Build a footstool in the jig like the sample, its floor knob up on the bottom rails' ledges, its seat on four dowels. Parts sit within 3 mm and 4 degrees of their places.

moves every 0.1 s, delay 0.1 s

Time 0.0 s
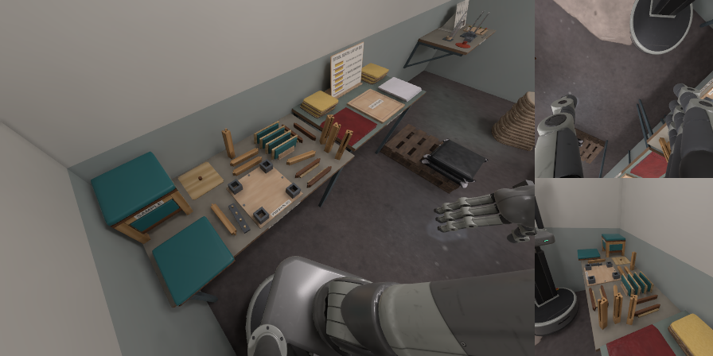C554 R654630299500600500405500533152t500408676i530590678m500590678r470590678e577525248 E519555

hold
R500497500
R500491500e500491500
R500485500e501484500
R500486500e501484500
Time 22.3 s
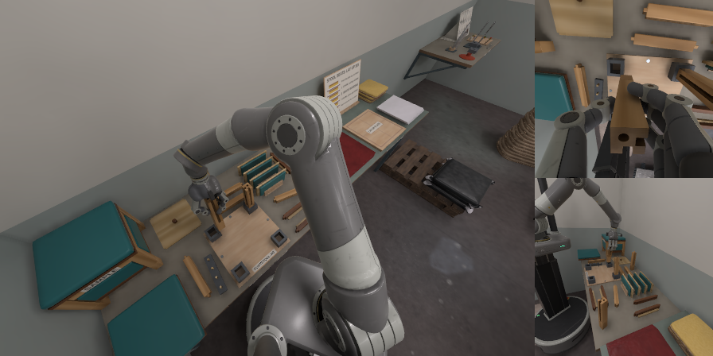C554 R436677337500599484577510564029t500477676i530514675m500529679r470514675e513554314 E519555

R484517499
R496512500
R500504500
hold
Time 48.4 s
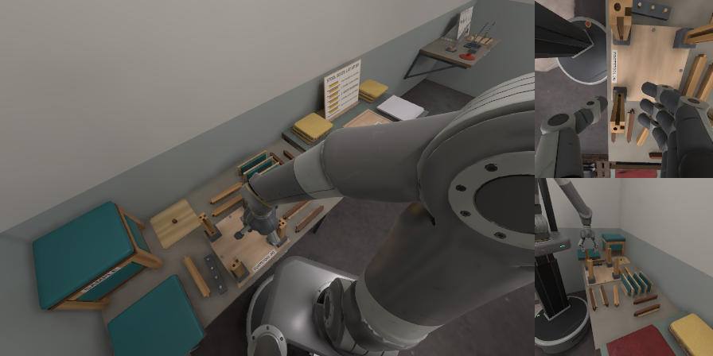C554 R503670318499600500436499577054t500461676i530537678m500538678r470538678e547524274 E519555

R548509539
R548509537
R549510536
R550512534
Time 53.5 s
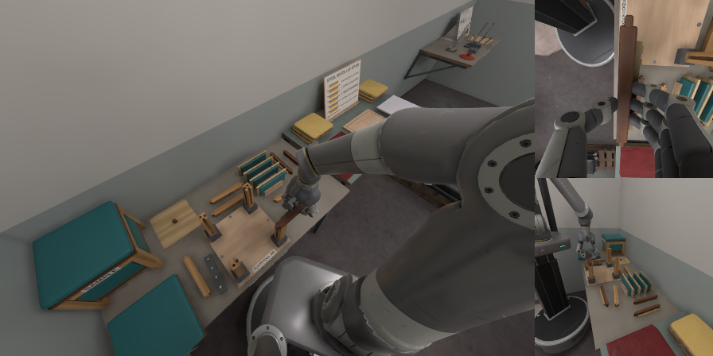C554 R527663329501600501436500577016t500480675i530519677m500519677r470519677e548522264 E519555

R451499466
R452500466
R453503467
R457507469
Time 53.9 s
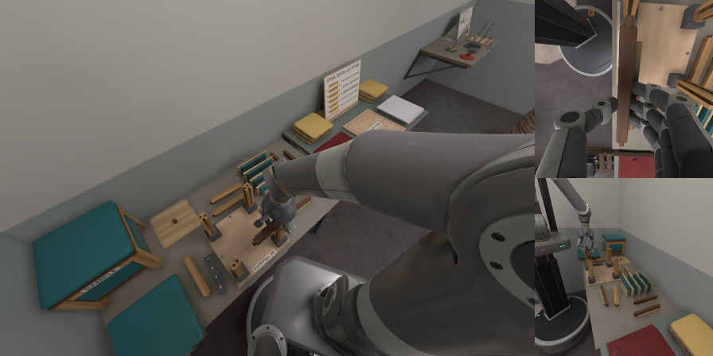C554 R506663315501600501436500577016t500480675i530519677m500519677r470519677e543521259 E519555

R471514480
R486519491t500525488i500486496m500485494e510506539
R495514497
hold
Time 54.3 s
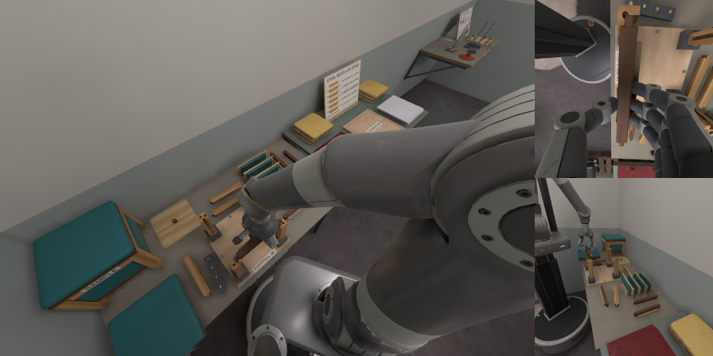C554 R496670307501600500436501577016t500480674i530519678m500519677r470519677e545523271 E519555

hold
hold
hold
hold
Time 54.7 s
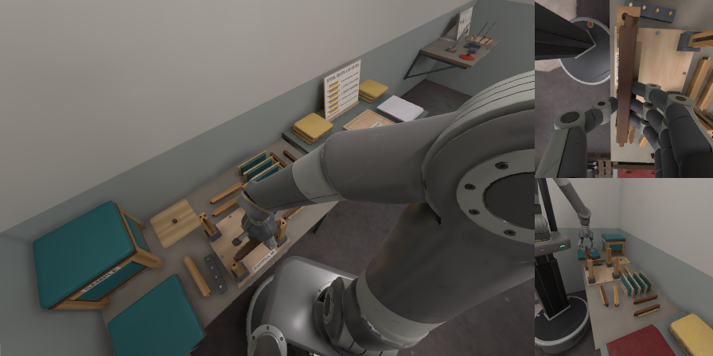C554 R495670307500600500436500577016t500480675i530519678m500519677r470519677e545523271 E519555

R500500500
R501500502 B498500500
R502500505 B495500500
R502499507 B492500500
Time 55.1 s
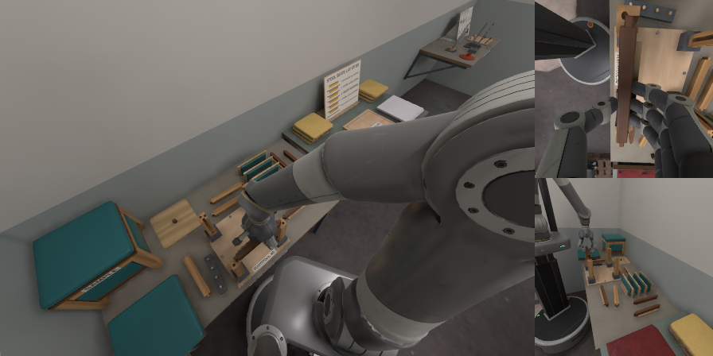C554 R496670308500600500436500576016t500480674i530519678m500519677r470519677e545523272 E519555

R503499509 B490500500
R504500511 B489500501
R504500512 B488500501
R504499513 B486500501
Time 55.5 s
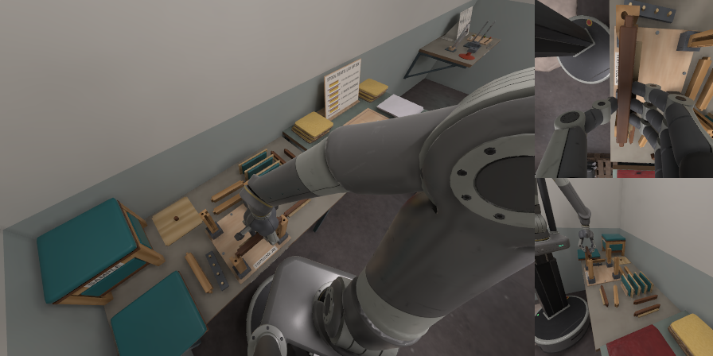C554 R497670312500600500436500576016t500480674i530519678m500519677r470519677e547524275 E519555

R505499513 B485500500
R506500513 B485500500
R506500514 B485500501
R504499513 B486500501
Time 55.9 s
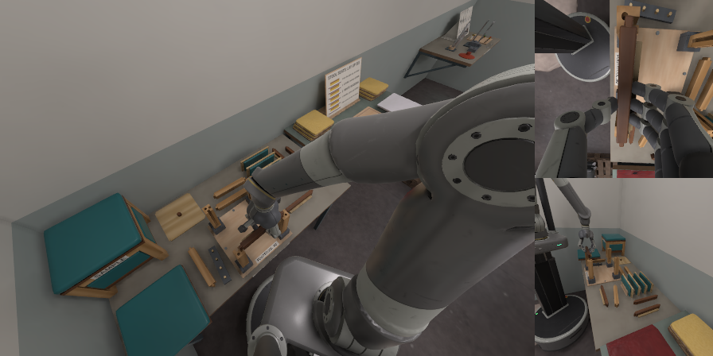C554 R499670318500600500436500576016t500480675i530519678m500519677r470519677e548525278 E519555

R504499511 B487500501
R504500511501501500500 B489500500
R504500510m500484493 B490500500
R503500507 B492500500
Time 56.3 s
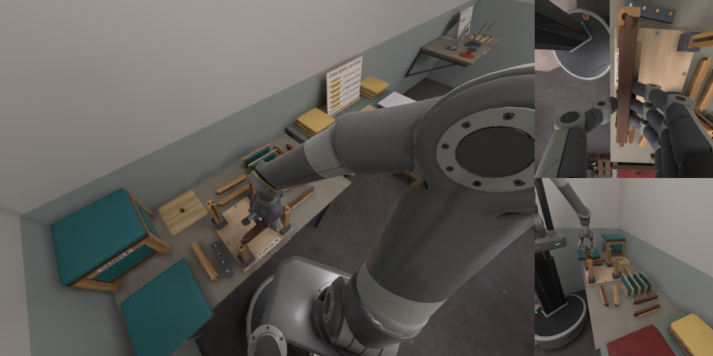C554 R501670324500600500436500577016t500480675i530519678m500519677r470519677e550526281 E519555

R502500504 B495500500
hold
hold
R500499500
